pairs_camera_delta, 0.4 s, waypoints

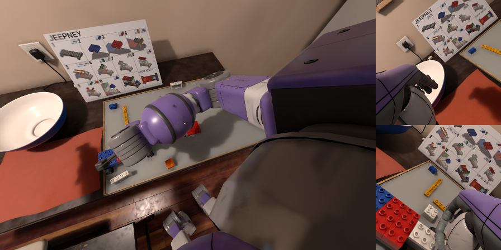R -182 63 485, 1 49 87, -45 -78 44, 0, tips 17 40 106, 20 51 107, 6 44 64, -10 43 57. L -512 106 299, 0 49 87, 19 86 -48, 96, tips 15 12 123, 21 -106 124, 4 -106 125, -13 -107 122. Base. Head -41 61. Camera 535, 0 -48 -87

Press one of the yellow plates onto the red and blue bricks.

R: position x=-25 y=-27 z=+19 rotation rx=-0.7 ry=-8.7 rz=-13.9 grip=+16 thumb thumb_x=+0 thumb_y=-14 thumb_z=+2 index index_x=-2 index_y=+17 index_z=+1 middle middle_x=+0 middle_y=-1 middle_z=+10 ring ring_x=+0 ring_y=-3 ring_z=+8 | L: position x=+0 y=+0 z=+0 | base forward=+0 left=+0 turn_left=+0.0
